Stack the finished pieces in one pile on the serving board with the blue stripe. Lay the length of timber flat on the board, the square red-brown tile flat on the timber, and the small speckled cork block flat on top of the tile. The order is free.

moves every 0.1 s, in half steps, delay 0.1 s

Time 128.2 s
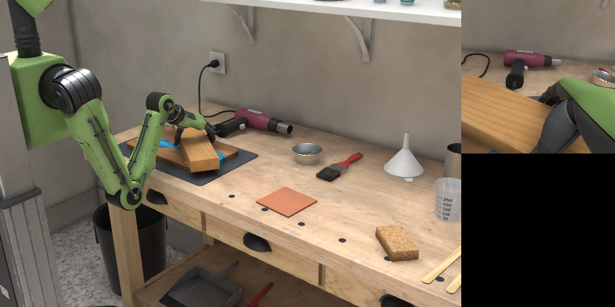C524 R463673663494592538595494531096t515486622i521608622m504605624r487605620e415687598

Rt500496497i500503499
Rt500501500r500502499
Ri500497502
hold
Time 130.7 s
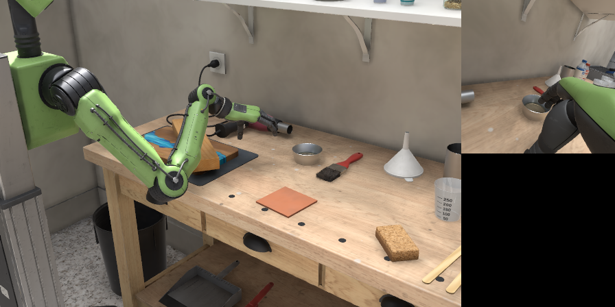C524 R516661640531590531595473482096t515490623i521604624m504604625r487605621e451669576

R552526422493536510500
R551526418494536506500
R548524413494536505500
R543520409494536505500
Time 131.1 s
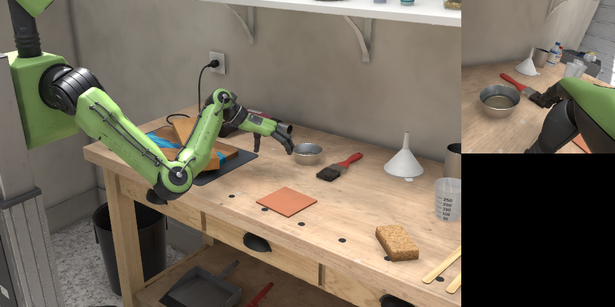C524 R527668623531593518589479459096t515490623i521604625m504604625r487605621e455664569

R538520407492536504500
R531522407491534503500
R522522417489528503500
R511522430489520503500
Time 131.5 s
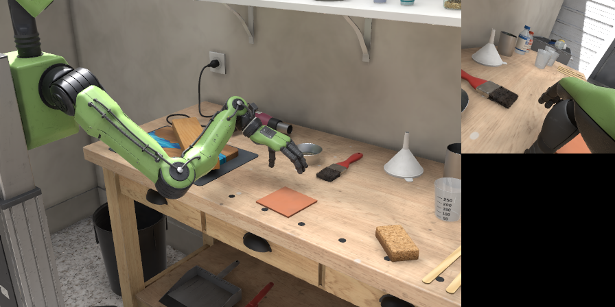C524 R536673601531595503575478437096t515490623i521604625m504604625r487605621e458657559

R506518447491514503500
R503514463493510502500
R502508482497506501500
hold
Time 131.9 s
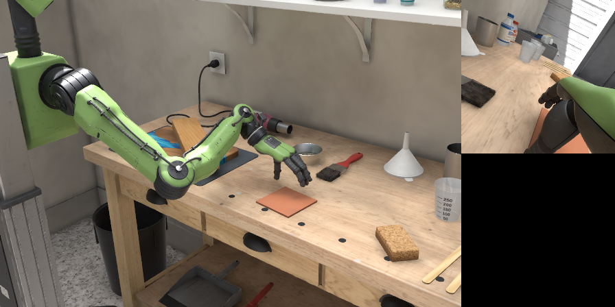C524 R537677592529596496570476432096t515490623i521604625m504604625r487605621e458655556

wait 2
Rt505502501i501502499m500501500
Rt534523501i502513494m500508499r500503499
Rt556552488i503523488m500522495r499512496
Rt551578468i505533477m500536487r497525488
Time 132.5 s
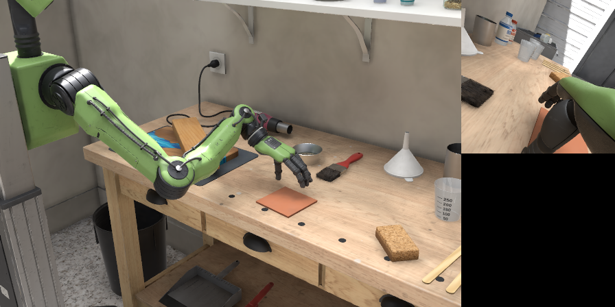C524 R537677592529596496570476432096t527495625i522608623m504607625r487606621e458655556

Rt514586454m501533484r496530482
Rt487563461m501521486r497520487
Rt479533481i501504495m500510491r498511491
Rt488509497i500500499m500503497
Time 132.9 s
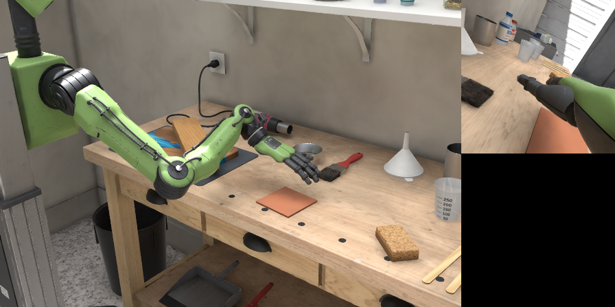C524 R537677592529596496570476432037t572591580i526640601m504646609r484637605e458655556

Rt497496507i501493507m500481512r500493506
Rt491489514i502485513m500425517r503450519
Rt483483515i502474519m501396480r506406496
Rt474483511i502480513m501420444r506413454
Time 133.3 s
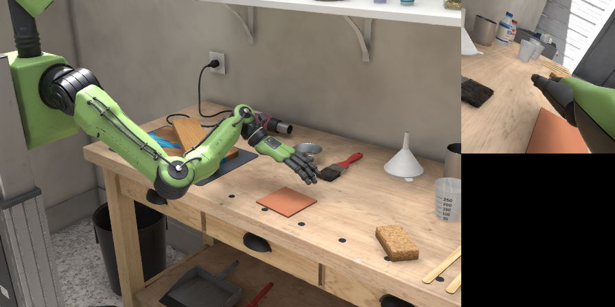C524 R537677592529596496570476432005t555593587i528630610m504596626r485606619e458655556

Rt482487508i501488507m501468445r504452443
Rt491494501i500493503
Rt498498501m500501493r500500489
Rt500499499m500500497r500501494
